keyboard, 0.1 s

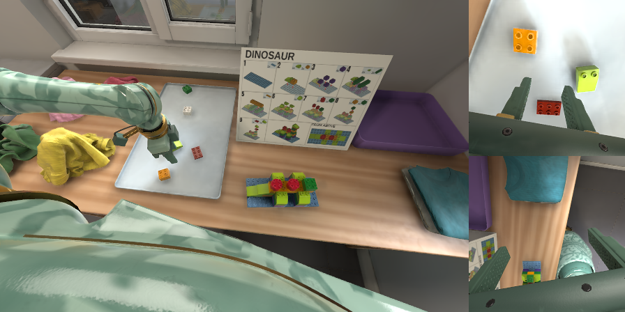R 558 151 72, 0 100 0, 24 0 -97, 110. L -201 442 255, 1 100 0, -24 0 97, 44. Base. Camera 507, 0 87 49, 100 0 0

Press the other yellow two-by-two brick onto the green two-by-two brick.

L> a2 f3
